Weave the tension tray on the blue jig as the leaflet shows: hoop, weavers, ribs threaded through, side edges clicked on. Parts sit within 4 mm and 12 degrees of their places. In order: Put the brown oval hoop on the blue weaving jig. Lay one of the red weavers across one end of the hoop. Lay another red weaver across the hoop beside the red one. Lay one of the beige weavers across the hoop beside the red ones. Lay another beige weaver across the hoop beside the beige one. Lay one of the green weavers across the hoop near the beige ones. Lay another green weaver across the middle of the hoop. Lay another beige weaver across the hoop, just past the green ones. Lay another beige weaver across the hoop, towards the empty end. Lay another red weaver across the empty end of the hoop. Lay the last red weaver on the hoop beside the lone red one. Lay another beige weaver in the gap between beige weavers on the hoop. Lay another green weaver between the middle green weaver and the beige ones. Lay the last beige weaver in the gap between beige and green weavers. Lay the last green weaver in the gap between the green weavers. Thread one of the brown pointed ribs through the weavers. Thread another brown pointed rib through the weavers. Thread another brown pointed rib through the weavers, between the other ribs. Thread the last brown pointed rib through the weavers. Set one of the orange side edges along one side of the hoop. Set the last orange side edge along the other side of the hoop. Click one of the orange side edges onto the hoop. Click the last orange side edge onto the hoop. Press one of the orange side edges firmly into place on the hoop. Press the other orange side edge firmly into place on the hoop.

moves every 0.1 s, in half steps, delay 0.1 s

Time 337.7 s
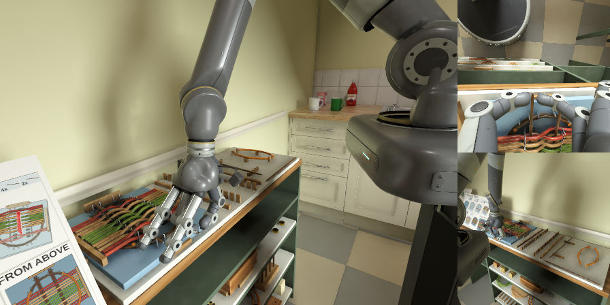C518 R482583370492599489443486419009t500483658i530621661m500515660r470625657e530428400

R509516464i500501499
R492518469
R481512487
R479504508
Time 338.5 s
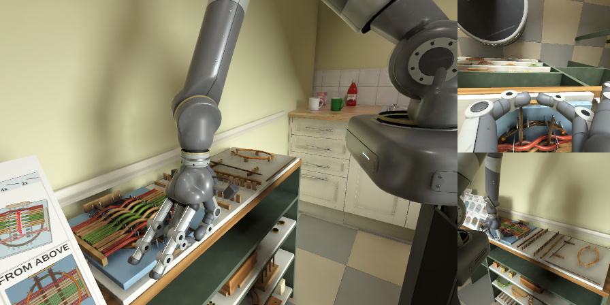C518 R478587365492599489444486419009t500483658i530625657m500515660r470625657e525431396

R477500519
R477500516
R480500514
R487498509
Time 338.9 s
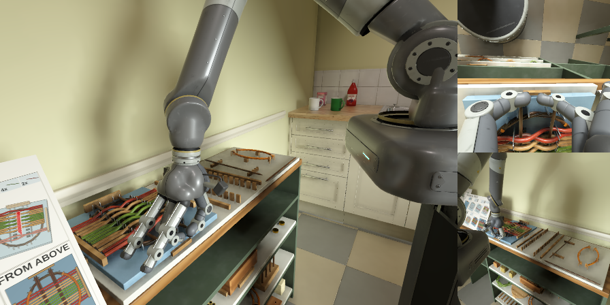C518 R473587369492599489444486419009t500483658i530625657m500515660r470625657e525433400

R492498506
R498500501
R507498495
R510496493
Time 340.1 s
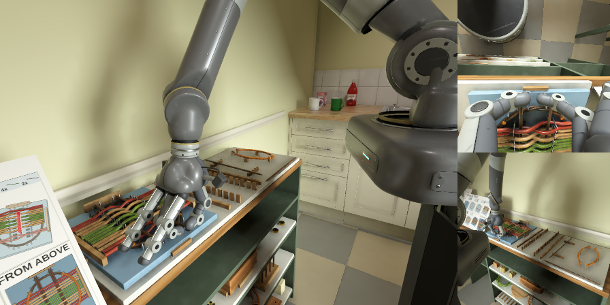C518 R474582369492599489444486419009t500483658i530625657m500515660r470625657e527431400

R517450534
R534464562e561478545
R544480582497500500500e561486555
R547494589e557492552
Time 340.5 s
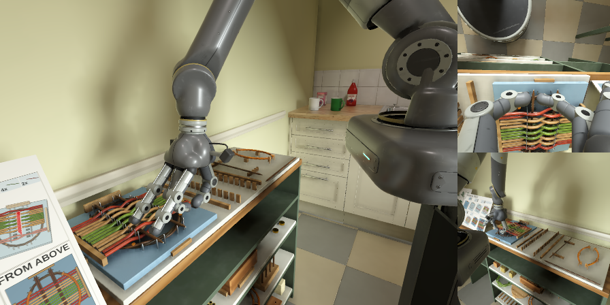C518 R479572378492599489444486418009t500483658i530625657m500515660r470625657e539425405

R548500591e558498550
R549502593498500501500e559500548
R552500596e561500547
R552500596e561504545
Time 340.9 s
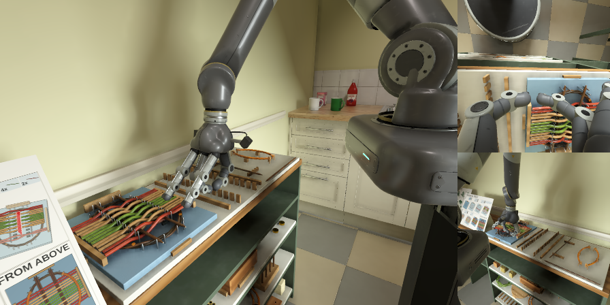C518 R489572399491599487444484419009t500483658i530625657m500515660r470625657e552424417

R552502596500498500500
R552500596
R552500596500500500500
R552500593
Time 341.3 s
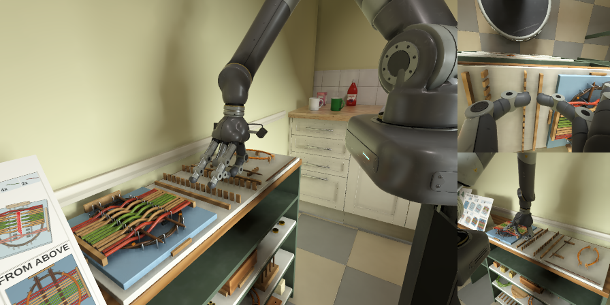C518 R501571420490599486445483418009t500483658i530625657m500515660r470625657e566425426

R550500594499500498500
R549500595498500501500
R550502594
R552500593500498500500
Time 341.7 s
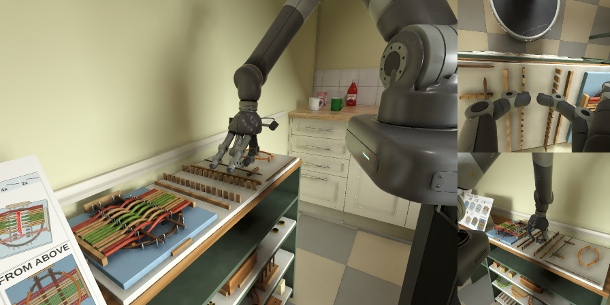C518 R512572441490598485445481418009t500483658i530625657m500515660r470625657e580428433

R551502592
R546510588500500500500
R533532563
R518550536
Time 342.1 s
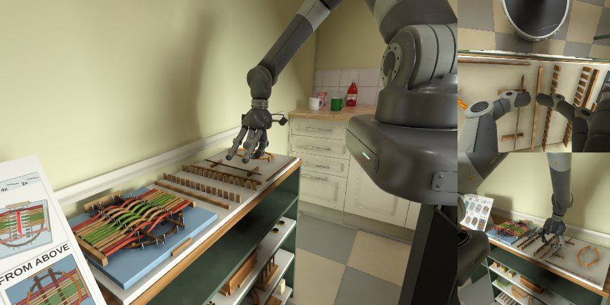C518 R523573461489598484446481418009t500483658i530625657m500515660r470625657e590434439

R506550515
R502538503
R502520499
hold
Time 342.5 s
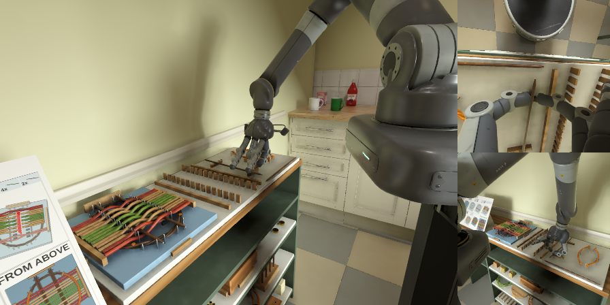C518 R525583464489598484446481418009t500483658i530625657m500515660r470625657e590441445

hold
hold
hold
R497504500500504500500
R496510498500508500500
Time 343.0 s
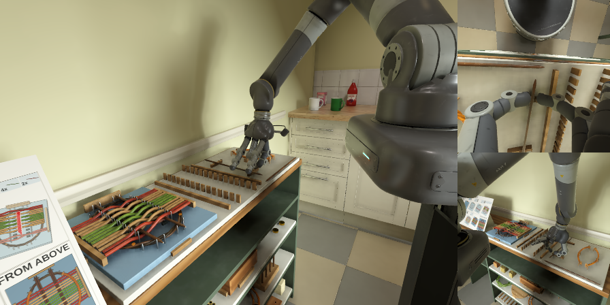C518 R525583464489598484446481418009t500483658i530625657m500515660r470625657e590441445

R495516496500512500500
R495518496500512500500
R496520498500508500500
R499520498500506500500
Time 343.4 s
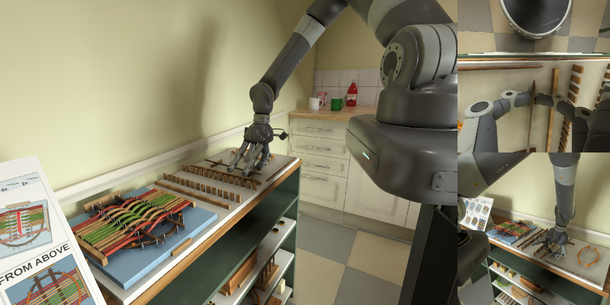C518 R523586464488598485440481423009t500483658i530625657m500515660r470625657e588442446

R500512500
hold
hold
Rt500505500m500496500
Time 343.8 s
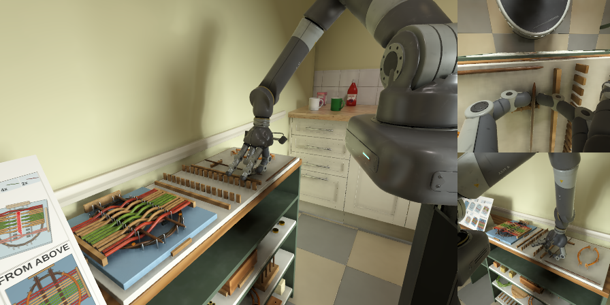C518 R523589463488598485438481424009t500483658i530625657m500515660r470625657e587443447

Rm500495500
Rt500505499m500495500
Rt500504500m500495500
Rt500504500m500496500
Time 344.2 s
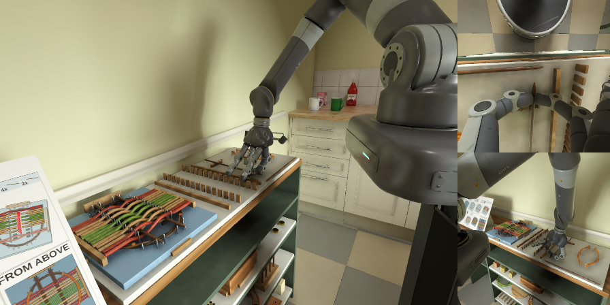C518 R523589463488598485438481424000t500487658i530625657m500511660r470625657e587443447

Rt500500499m500498499
Rt500503497i500496503m500493495r500497503
Rt500506495i500493506m500488492r500493506
R500498500t500507495i500493506m500487492r500491508
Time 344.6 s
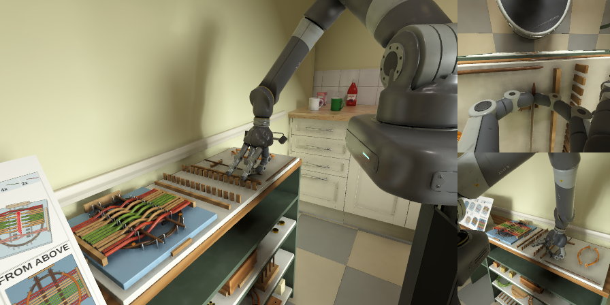C518 R523589463488598485438481424000t500487658i530622659m500510660r470623658e587443447

R500488500t500508495i500492506m500486492r500492506e509498499
R500476500i500492506r500492506
R500462500i500492506r500493505
R498450497i500492505
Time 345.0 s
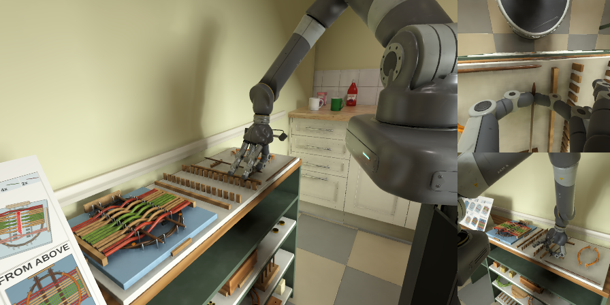C518 R523585463488598486438481424000t500487658i530613666m500510661r470610669e588442446

R493446480i500492505
R486446463500498500500i500493504r500501499
R476464439i500492504
R467484420500498497500
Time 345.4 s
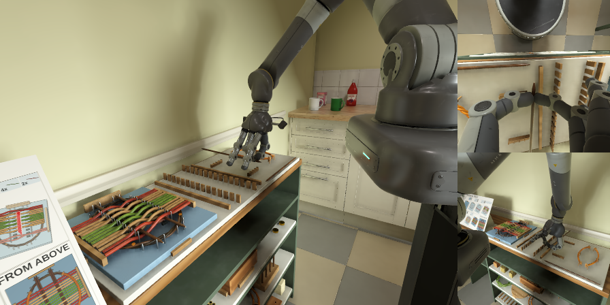C518 R521574458488598486438481424000t500487658i530604672m500510661r470605672e590434439

R462496409500498497500i500494503
R461498405500496500500i500495502m500486491
R463500404500496500500
R463500404502498499500
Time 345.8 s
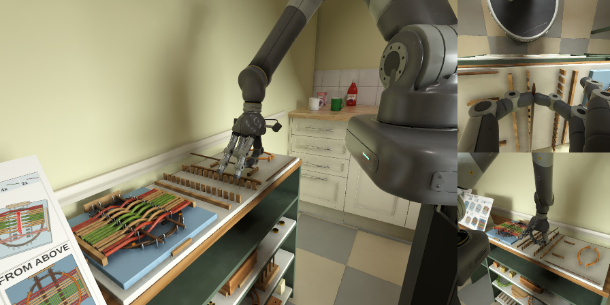C518 R514573440489598486439483422000t500487658i530597675m500510661r470603674e581427433

R462500402502498499500
R462500402500496500500
R463500404500496500500
R461500405
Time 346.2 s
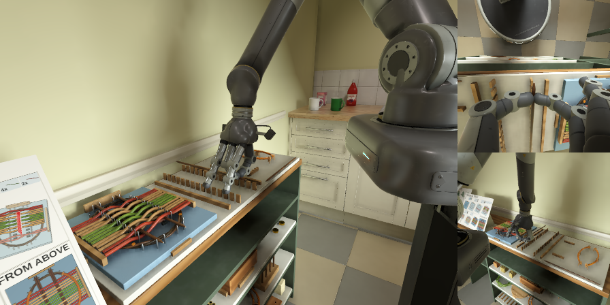C518 R504573416491599487441484421000t500487658i530595676m500510661r470603674e568423424

R461500405502498499500e446494462
R464500402502496499500e446494460
R475500400e448492451
R485500400500498500500
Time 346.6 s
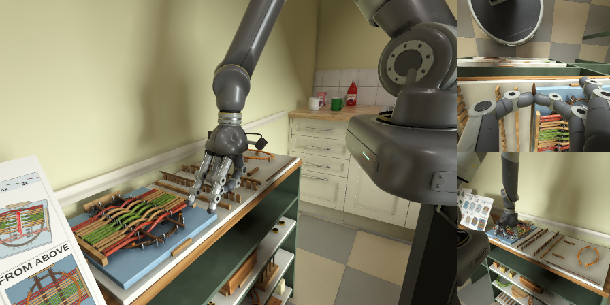C518 R496573394492599489442486419000t500487658i530595676m500510661r470603674e555421415

R498502398500498500500
R510504397
R518504398
R525504401
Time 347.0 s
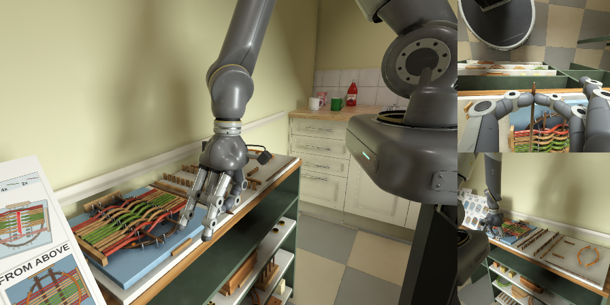C518 R497574371492599489443486419000t500487658i530595676m500510661r470603674e545418401

R528506406
R528506409
R527506411
R527504414
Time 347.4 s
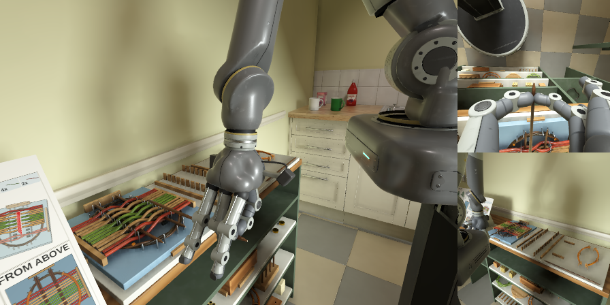C518 R503575350492599489443486419000t500487658i530595676m500510661r470603674e540416383

R527506424
R522510435
R512520459
R506526484
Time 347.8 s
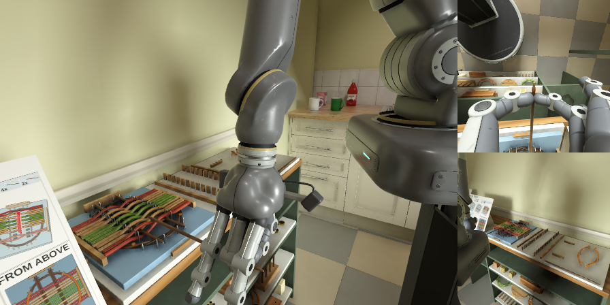C518 R508577335492599489443486419000t500487658i530595676m500510661r470603674e538415367

R502518496
hold
hold
hold
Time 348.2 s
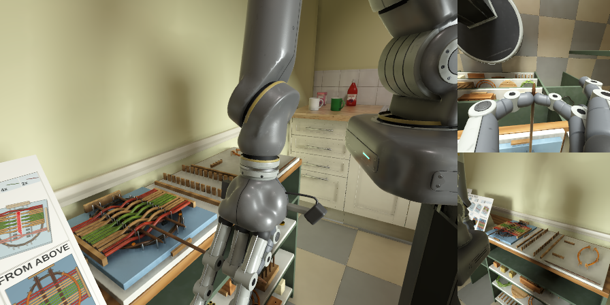C518 R508580334492599489443486419000t500487658i530595676m500510661r470603674e535417362

R499510498
R502522499
R500524500
R497518502
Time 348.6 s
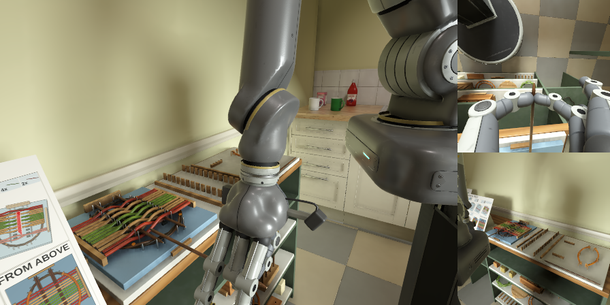C518 R509583334492599489443486419000t500487658i530595676m500510661r470603674e533419359

R490510507
R485504510
R482500513
R482498513
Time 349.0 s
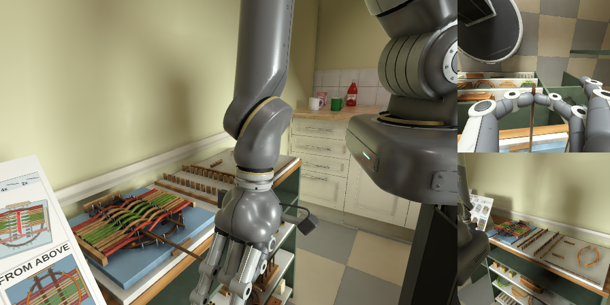C518 R506585335492599489443486419000t500487658i530595676m500510661r470603674e530421358

R482500513
R480500514
R476500517
R469500522
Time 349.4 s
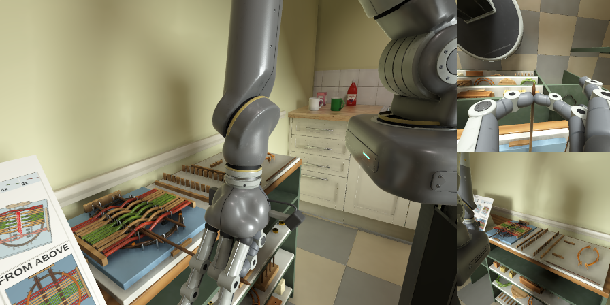C518 R502585338492599489443486419000t500487658i530595676m500510661r470603674e529422364

R466500524e488512553
R464500526e490512554
R464498526e491512546
R463498524e492512540
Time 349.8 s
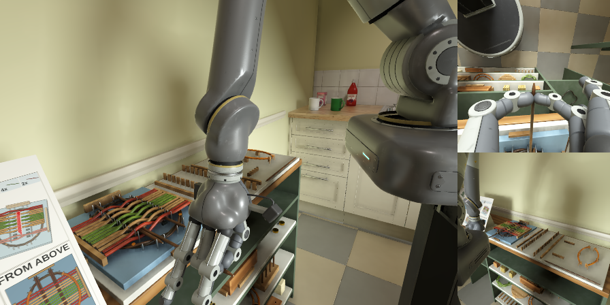C518 R494585344492599489443486419000t500487658i530595676m500510661r470603674e526424374

R466500524
R464500526
R464500526
R464500526
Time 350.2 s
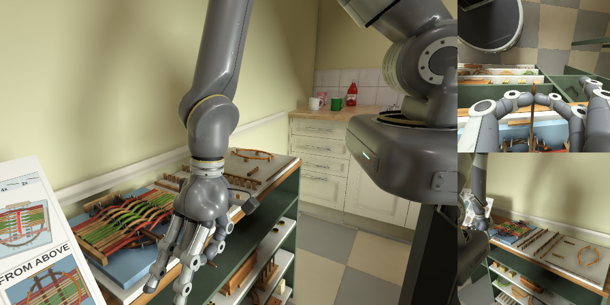C518 R486585349492599489443486419000t500487658i530595676m500510661r470603674e525427383

R464500526
R463500524
R463500524
R466500524
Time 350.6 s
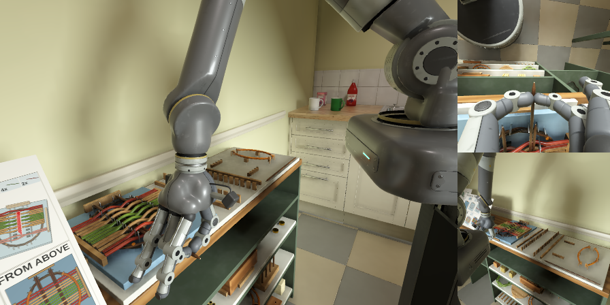C518 R479585354492599488443486419000t500487658i530595676m500510661r470603674e523430390

R464500526
R464500526
R469500522
R474500516
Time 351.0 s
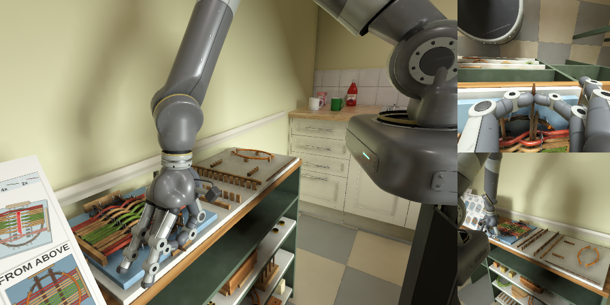C518 R470585360492599488443486419000t500487658i530595676m500510660r470603674e522434396

R485500510
hold
hold
hold
Rt500504498m500492496r500503498
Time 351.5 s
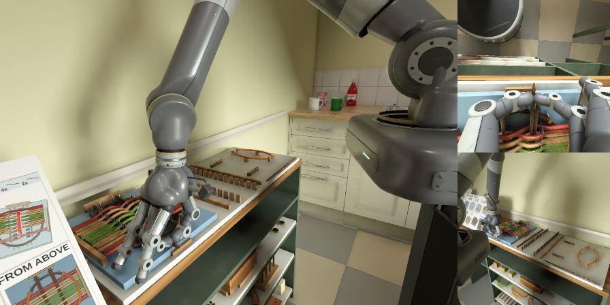C518 R468585362492599488443486419000t500487658i530595676m500510660r470603674e522435398

Rt500501500m500499500r500501500
Rt500498500m500502500
Rt500497500m500503500
Rt500495500m500505500r500501500
Ri500507497m500505500r500505497
